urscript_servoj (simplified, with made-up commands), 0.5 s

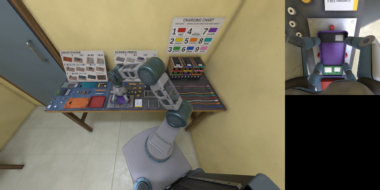R joints 64 -94 36 88 0 56 -79, 514 71 57, 0 0 -100, -32 95 0, 92, tips 0 -55 157, 56 0 158, 0 56 157, -55 0 158. Torso joints 533. Base. Head -27 52. Camera 7 130 715, 55 -28 -79, -45 -89 0
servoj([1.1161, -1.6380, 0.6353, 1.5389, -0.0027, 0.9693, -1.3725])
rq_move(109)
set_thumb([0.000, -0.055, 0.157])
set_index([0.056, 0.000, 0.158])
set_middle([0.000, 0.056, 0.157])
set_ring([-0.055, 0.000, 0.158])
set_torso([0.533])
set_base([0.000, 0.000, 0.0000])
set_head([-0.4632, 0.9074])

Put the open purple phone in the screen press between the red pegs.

servoj([1.1175, -1.6364, 0.6533, 1.5474, -0.0025, 0.9431, -1.3842])
rq_move(132)
set_thumb([0.000, -0.043, 0.155])
set_index([0.038, 0.000, 0.155])
set_middle([0.000, 0.038, 0.155])
set_ring([-0.037, 0.000, 0.155])
set_base([0.000, 0.000, -0.0002])
